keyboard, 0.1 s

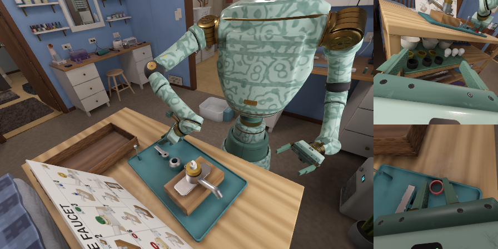R -164 542 595, -74 62 24, 31 1 95, 30. L 390 593 468, -94 7 -33, -34 -6 94, 110. Base. Camera 567, -5 61 79, 100 8 0

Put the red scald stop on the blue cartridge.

R> r5 x2
